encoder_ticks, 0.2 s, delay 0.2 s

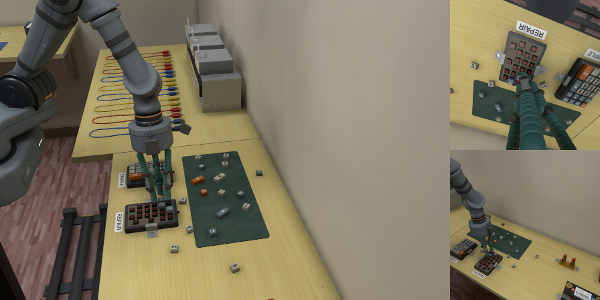R joints -48 69 28 126 -25 26 108, 454 -31 50, 3 -14 -99, -88 47 -9, 25. Torso joints 776. Base. Camera 486 -831 687, 14 83 -54, 98 -17 -1
1496,2836,2371,3478,1762,2343,3279,25,776,0,0,2048

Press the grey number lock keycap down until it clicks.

1583,2789,2362,3483,1916,2377,3080,6,776,0,0,2048
